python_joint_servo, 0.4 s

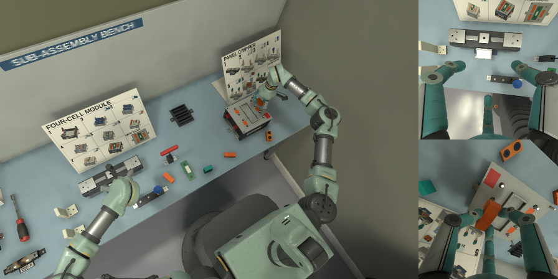R joints 90 53 -93 64 -122 105 68, 564 -476 172, 0 1 -100, 0 100 1, 31, tips 0 -19 148, 21 14 148, -21 15 148. L joints 109 61 -109 123 -134 91 -18, 490 309 239, 39 9 -92, 54 -83 15, 92, tips 0 54 147, 46 -27 147, -46 -27 147. Torso joints 453. Base. Camera 179 206 1218, 29 -29 -91, -52 -85 10
right.servo_j([1.571, 0.926, -1.626, 1.125, -2.131, 1.836, 1.188])
right.gripper.move(0.031)
right.move_thumb(0.000, -0.019, 0.148)
right.move_index(0.021, 0.014, 0.148)
right.move_middle(-0.021, 0.015, 0.148)
left.servo_j([1.900, 1.069, -1.902, 2.150, -2.339, 1.597, -0.321])
left.gripper.move(0.092)
left.move_thumb(0.000, 0.054, 0.147)
left.move_index(0.046, -0.027, 0.147)
left.move_middle(-0.046, -0.027, 0.147)
torso.move(0.453)
base.move(0.000, 0.000, 0.000)

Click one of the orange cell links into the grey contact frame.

right.servo_j([1.566, 0.929, -1.626, 1.109, -2.126, 1.831, 1.172])
right.gripper.move(0.016)
right.move_thumb(0.000, 0.008, 0.133)
right.move_index(0.010, -0.006, 0.139)
right.move_middle(-0.011, -0.005, 0.141)
left.servo_j([1.903, 1.055, -1.901, 2.158, -2.344, 1.608, -0.305])
left.gripper.move(0.093)
left.move_thumb(0.000, 0.055, 0.147)
left.move_index(0.047, -0.028, 0.147)
left.move_middle(-0.047, -0.028, 0.147)
base.move(-0.002, -0.001, -0.004)
